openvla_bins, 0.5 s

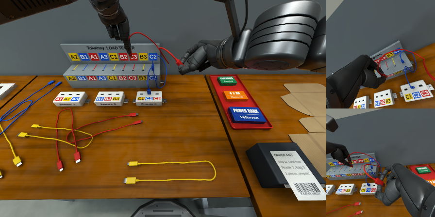R 49 -122 363, -69 32 65, 25 -74 63, 5, tips 19 32 106, 20 60 108, 6 45 62, -10 43 56, -22 42 51. L -127 -219 439, 5 62 78, 17 77 -62, 0, tips 16 -37 124, 16 -56 125, 7 -45 63, -10 -43 56, -22 -42 51. Base. Head 0 36. Camera 424, 0 -65 -76

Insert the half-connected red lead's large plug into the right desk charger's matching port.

120 139 145 127 108 103 0 128 128 128 128 128 128 128 128 128 128 128 128 128 128 128 110 118 204 133 145 141 0 128 128 128 128 128 128 128 128 128 128 128 128 128 128 128 128 128 128 128 128
